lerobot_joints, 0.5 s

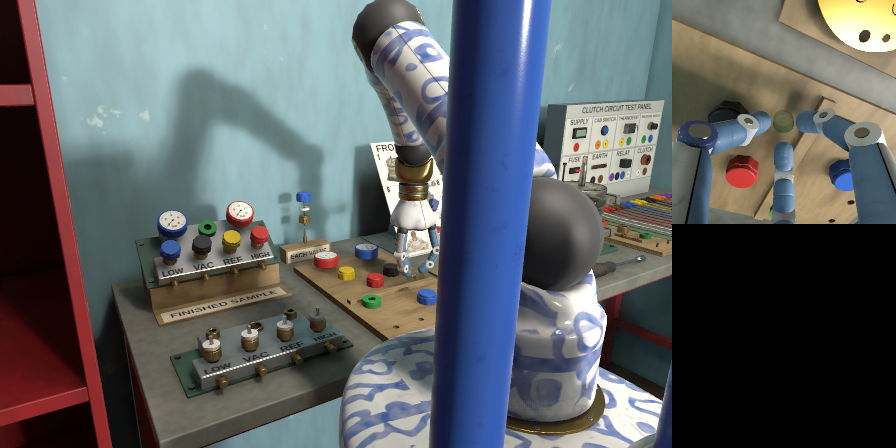R joints -14 48 -40 95 37 51 136, 543 -116 30, -1 -1 -100, -100 -7 1, 26, tips 0 -22 146, 18 10 146, -18 10 146. Torso joints 514. Base. Camera -306 328 407, 91 -30 -29, -31 -95 -1
{"j1.pos": -14.4, "j2.pos": 48.3, "j3.pos": -39.7, "j4.pos": 95.1, "j5.pos": 36.9, "j6.pos": 51.0, "j7.pos": 135.7, "grip.pos": 18, "thumb_x.pos": 0.0, "thumb_y.pos": -21.7, "thumb_z.pos": 146.0, "index_x.pos": 17.8, "index_y.pos": 10.1, "index_z.pos": 146.1, "middle_x.pos": -17.8, "middle_y.pos": 9.9, "middle_z.pos": 146.0, "t1.pos": 513.8, "forward.pos": 0.0, "left.pos": 0.0, "turn_left.pos": 0.0}

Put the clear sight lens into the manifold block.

{"j1.pos": -14.0, "j2.pos": 49.3, "j3.pos": -38.9, "j4.pos": 95.3, "j5.pos": 37.8, "j6.pos": 49.5, "j7.pos": 135.2, "grip.pos": 15, "thumb_x.pos": 0.0, "thumb_y.pos": -18.0, "thumb_z.pos": 146.3, "index_x.pos": 14.9, "index_y.pos": 8.8, "index_z.pos": 146.6, "middle_x.pos": -14.7, "middle_y.pos": 7.8, "middle_z.pos": 146.7, "t1.pos": 513.9, "forward.pos": 0.2, "left.pos": 0.0, "turn_left.pos": 0.0}
